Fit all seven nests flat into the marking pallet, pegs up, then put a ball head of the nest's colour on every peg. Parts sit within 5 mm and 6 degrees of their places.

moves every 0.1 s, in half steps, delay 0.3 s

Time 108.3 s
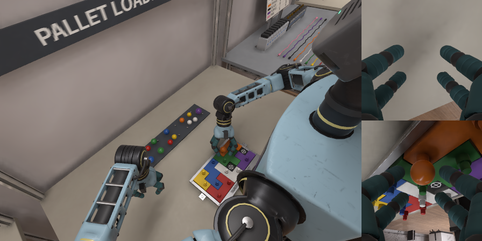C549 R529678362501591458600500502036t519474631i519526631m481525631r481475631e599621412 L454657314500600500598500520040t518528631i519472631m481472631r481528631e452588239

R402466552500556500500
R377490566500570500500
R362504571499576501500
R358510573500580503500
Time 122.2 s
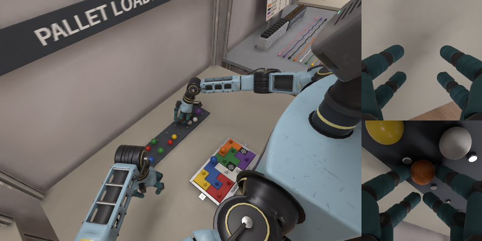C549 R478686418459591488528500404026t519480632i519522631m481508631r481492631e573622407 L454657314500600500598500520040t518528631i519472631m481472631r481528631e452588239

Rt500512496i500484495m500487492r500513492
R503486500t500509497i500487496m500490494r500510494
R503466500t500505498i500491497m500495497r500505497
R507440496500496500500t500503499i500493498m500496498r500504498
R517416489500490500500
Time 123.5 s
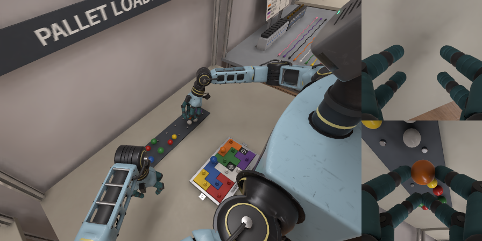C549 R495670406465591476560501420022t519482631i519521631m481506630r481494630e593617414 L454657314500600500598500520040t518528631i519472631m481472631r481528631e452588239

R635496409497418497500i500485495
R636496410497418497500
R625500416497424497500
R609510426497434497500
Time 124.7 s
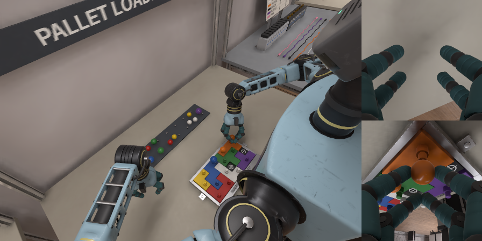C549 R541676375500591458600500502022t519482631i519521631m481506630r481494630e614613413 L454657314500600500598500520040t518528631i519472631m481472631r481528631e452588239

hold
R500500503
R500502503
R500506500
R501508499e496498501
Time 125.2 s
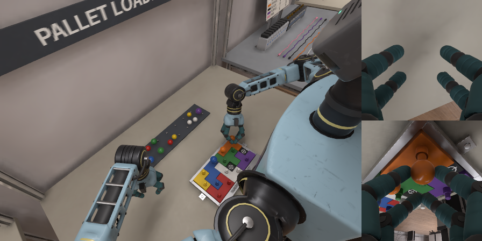C549 R541676375501591458600500502023t519482631i519521631m481506630r481494630e614613413 L454657314500600500598500520040t518528631i519472631m481472631r481528631e452588239

R501510499
R501510499
R501512499
R501512499
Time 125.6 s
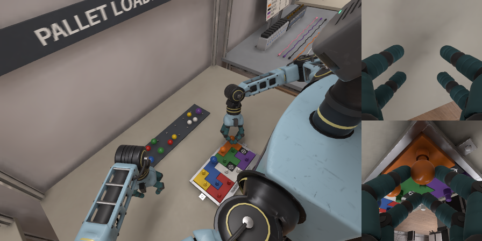C549 R540677375501591458600500502023t519482631i519521631m481506630r481494630e614613413 L454657314500600500598500520040t518528631i519472631m481472631r481528631e452588239

R503512500
R503510500
hold
Ri500492498m500495498r500505498
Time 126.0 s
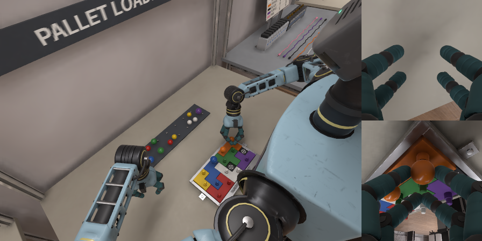C549 R540679375501591458600500502023t519482631i519521631m481506630r481494630e613613413 L454657314500600500598500520040t518528631i519472631m481472631r481528631e452588239

Rt500506498i500491497m500493497r500507497
Rt500507498i500489497m500492497r500508497
Rt500508498i500488496m500491496r500509496
R503500500t500508497i500486496m500489495r500511495
hold
hold
R501500499
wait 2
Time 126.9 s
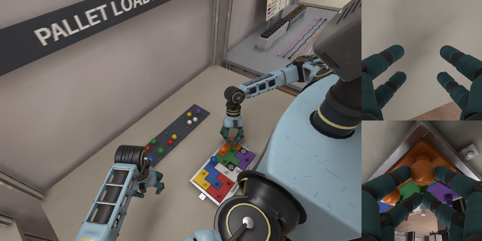C549 R540680375501591458600500502022t519482631i519521631m481506630r481494630e613613413 L454657314500600500598500520040t518528631i519472631m481472631r481528631e452588239

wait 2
Rt500508498i500487496m500490495r500510495
Rt500504499i500494498m500495498r500505498
R503500500t500499500i500501500m500501500r500499500
Rt500498500i500502500m500503500r500497500
Rt500496500i500504500m500504500r500496500
Rt500491500i500509500m500516500r500484500
Rt500491500m500516501r500484501
Rt500497500i500503500m500514500
Ri500497500m500508500r500493500
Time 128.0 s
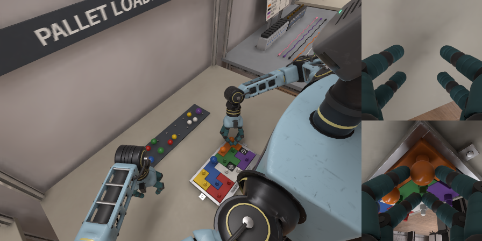C549 R540680375501591458600500502028t519479631i519524631m481509630r481491630e614613413 L454657314500600500598500520040t518528631i519472631m481472631r481528631e452588239

R501486499r500496500
R501466499i500499500m500501500r500499500
R489446508500504500500t500502500i500498500m500497500r500503500
R469432522500510500500t500505499i500493498m500491498r500509498
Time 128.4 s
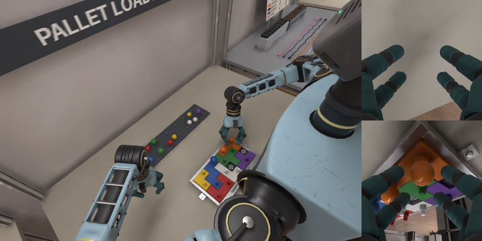C549 R541680375501591458600500502038t519474631i519528631m481524631r481476631e614613413 L454657314500600500598500520040t518528631i519472631m481472631r481528631e452588239

R440444545500518500500t500502500i500496500m500497500r500503500
R411468569500526500500t500500501i500499500m500502500r500498500
R389494584500534500500t500498501i500502501m500505501r500495501
R378510593499538501500
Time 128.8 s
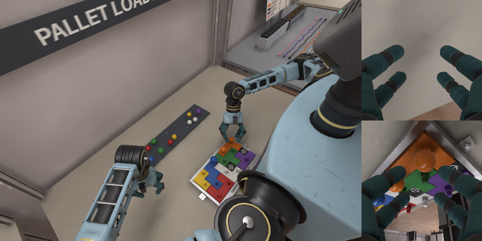C549 R538671378499591458600500498030t519477631i519524630m481521630r481480630e612611414 L454657314500600500598500520040t518528631i519472631m481472631r481528631e452588239

R375518596500538500500
R375522598501538501500
R378524596501538501500
R382526591503538503500
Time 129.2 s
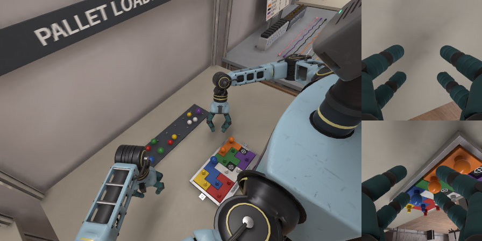C549 R520670392492590458598499480032t519476631i519524631m481524631r481476631e599615415 L454657314500600500598500520040t518528631i519472631m481472631r481528631e452588239

R399524577503534503500
R423520559504526501500
R450514538504518501500
hold
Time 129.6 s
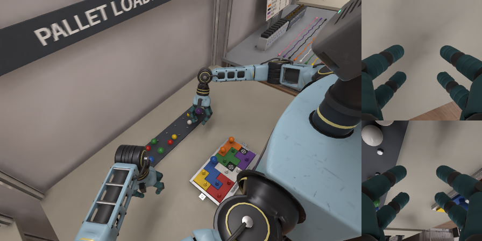C549 R500674407484590460592499461032t519475631i519524631m481524631r481476631e581616413 L454657314500600500598500520040t518528631i519472631m481472631r481528631e452588239

hold
hold
hold
hold
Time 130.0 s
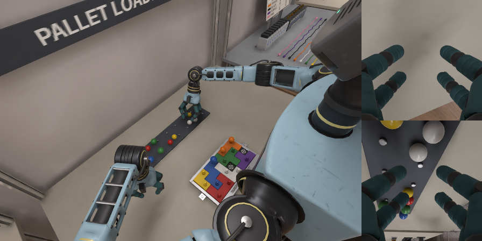C549 R491676414480590462588499452032t519475631i519524631m481524631r481476631e575616411 L454657314500600500598500520040t518528631i519472631m481472631r481528631e452588239

hold
R500512497
R499526493
R496542490
R496548487
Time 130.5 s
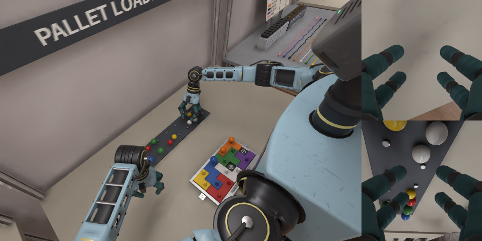C549 R491676414480591463588500452032t519475631i519524631m481524631r481476631e575616411 L454657314500600500598500520040t518528631i519472631m481472631r481528631e452588239

R496544490
R499534493
hold
hold
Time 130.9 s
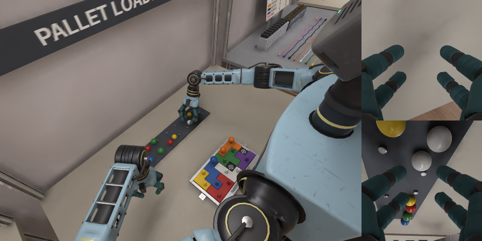C549 R490682413480591463588500452032t519475631i519524631m481524631r481476631e573618409 L454657314500600500598500520040t518528631i519472631m481472631r481528631e452588239

hold
Rt500506500i500495500m500495500r500505500
hold
R501500499t500506500r500505500
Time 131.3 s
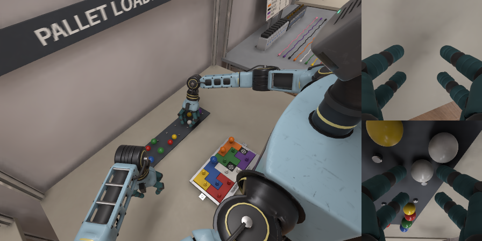C549 R490686412480591463588500452032t519475631i519524631m481524631r481476631e572619408 L454657314500600500598500520040t518528631i519472631m481472631r481528631e452588239

Rt500506500i500495500m500495500r500505500
Rt500501499i500500501m500495500r500505500
Ri500501500r500505500
Rt500500499i500500499m500495500r500505500
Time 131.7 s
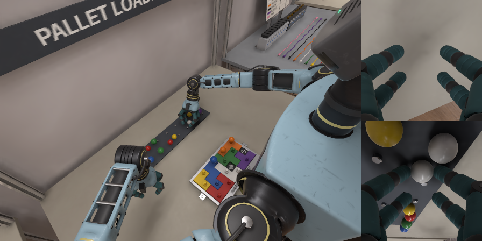C549 R490686412480591463588500452023t519481632i519520631m481520631r481480631e572619408 L454657314500600500598500520040t518528631i519472631m481472631r481528631e452588239

Rm500495500r500505500
Rt500499500r500505500
Rm500495500r500505500
Ri500500501m500495500r500505500
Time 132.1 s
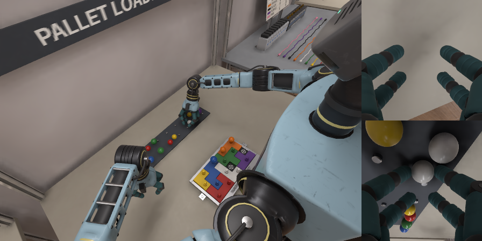C549 R490687412480591463588500452024t519481631i519521631m481515631r481486631e572619408 L454657314500600500598500520040t518528631i519472631m481472631r481528631e452588239

Rr500505500
Rm500495500r500505500
Rm500495500
Rt500503499i500494498m500496498r500504498
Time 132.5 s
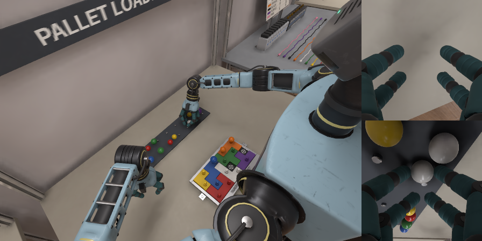C549 R490687412480591463588500452025t519480631i519521631m481509631r481491631e572619408 L454657314500600500598500520040t518528631i519472631m481472631r481528631e452588239

Rt500505499i500491498m500494497r500507497
hold
Ri500493498r500506497
Rt500505499m500494497r500506497
R503486500i500493498
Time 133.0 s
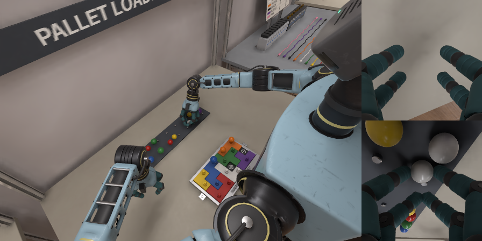C549 R490687412480591463588500452021t519481631i519519631m481507631r481494631e572619408 L454657314500600500598500520040t518528631i519472631m481472631r481528631e452588239

R503462500m500493497r500507497
R509436492500498500500i500492497
R517412475500492500500t500505498
R533416445500482500500t500506498i500491497m500492496r500508496
R554440407500470500500t500507497i500489496m500490495r500510495
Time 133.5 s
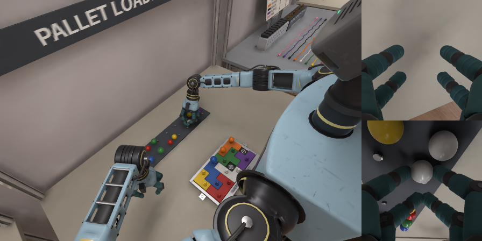C549 R490683412479591463587500452021t519482631i519519631m481507631r481495631e573618409 L454657314500600500598500520040t518528631i519472631m481472631r481528631e452588239

R573468374499462499500t500507498i500488496m500489495r500511495
R583484356497456500500t500508497i500486495m500488494r500512494
R587492349496454499500t500509497i500485494m500487493r500513493
R587494349496452499500
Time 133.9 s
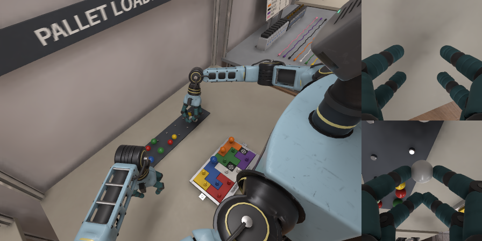C549 R495672402483591462592501461020t519482630i519519631m481506630r481495631e582616413 L454657314500600500598500520040t518528631i519472631m481472631r481528631e452588239

R588496348497452497500i500485495m500487494
R588496348499452499500
R588496348499454499500
R588494348499454499500
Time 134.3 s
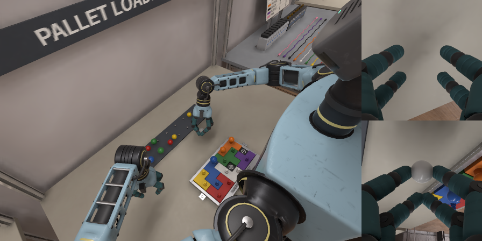C549 R508670378493591459599501485020t519482630i519519631m481506630r481495630e588619413 L454657314500600500598500520040t518528631i519472631m481472631r481528631e452588239

R583498356499456499500
R574506370497460500500
R557520401497468500500
R536536439
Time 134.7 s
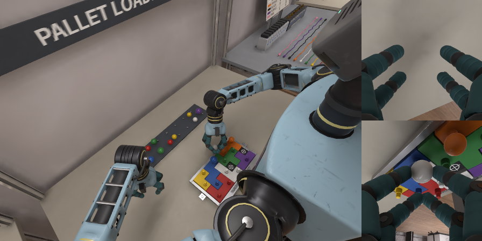C549 R522670353504591459599500511020t519483630i519519631m481506630r481495630e587622410 L454657314500600500598500520040t518528631i519472631m481472631r481528631e452588239

R519538470499490499500
R509528489
R506514497
hold
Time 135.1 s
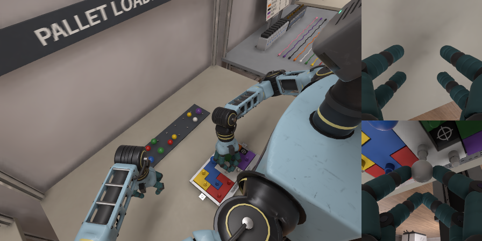C549 R530673338511591460596500527020t519483630i519519631m481506630r481495630e585627407 L454657314500600500598500520040t518528631i519472631m481472631r481528631e452588239

hold
hold
hold
R499498501
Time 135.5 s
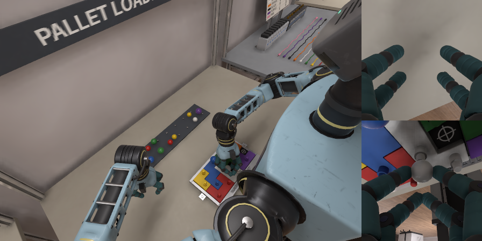C549 R531676337512591460596500528020t519483630i519519631m481506630r481495630e585627406 L454657314500600500598500520040t518528631i519472631m481472631r481528631e452588239

hold
R499500501
hold
R501504501
R503506500
R503510500
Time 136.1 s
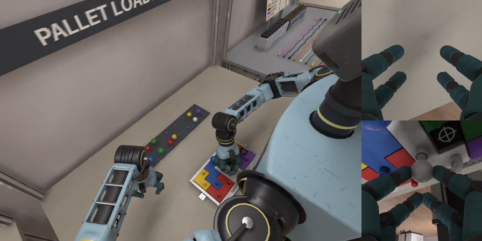C549 R530676338512591460596500528020t519483630i519519631m481506630r481495630e584627406 L454657314500600500598500520040t518528631i519472631m481472631r481528631e452588239

R503510500
R501512499
R501510499
R503512500
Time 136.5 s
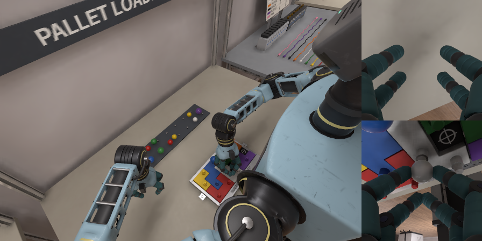C549 R530677338512591460596500528020t519483630i519519631m481506630r481495630e585627406 L454657314500600500598500520040t518528631i519472631m481472631r481528631e452588239

R503510500
hold
R503504500
hold
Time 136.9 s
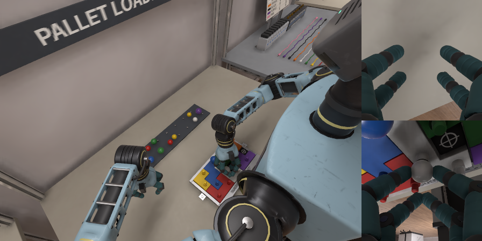C549 R530679338512591460596500528020t519483630i519519631m481506630r481495630e585628406 L454657314500600500598500520040t518528631i519472631m481472631r481528631e452588239

hold
Rt500504499i500493498m500493497r500507497
Rt500501500i500501500m500499500r500499500
Rt500498500i500502500m500502500r500498500
Rt500496500i500504500m500504500r500496500
Rt500490500i500508500m500515500r500486500
Rt500490500i500508500m500516500r500484500
Rt500496500i500503500r500486500
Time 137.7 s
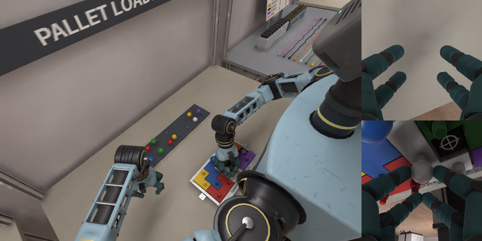C549 R530680338512591460596500528023t519481631i519521631m481508631r481493631e585628406 L454657314500600500598500520040t518528631i519472631m481472631r481528631e452588239

Rt500502500i500499500
R503486500i500497500r500496500
R503462500
R496442516500504500500
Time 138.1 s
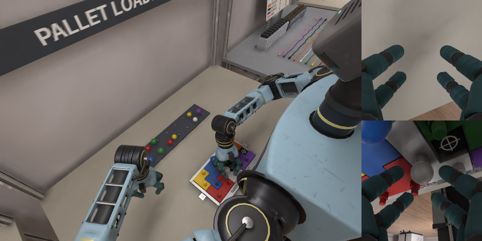C549 R530680338512591460596500528038t519472631i519527631m481522631r481478631e585628406 L454657314500600500598500520040t518528631i519472631m481472631r481528631e452588239

R481432544500510500500
R466444582500520500500
R450468617500528500500
R440490641500536500500
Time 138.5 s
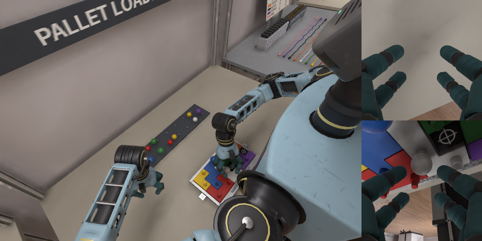C549 R530674339511591460596500527033t519476631i519525631m481524631r481476631e585625408 L454657314500600500598500520040t518528631i519472631m481472631r481528631e452588239

R434502655500540500500
R433508659500540500500
R433510659500540500500
R433512659501540501500
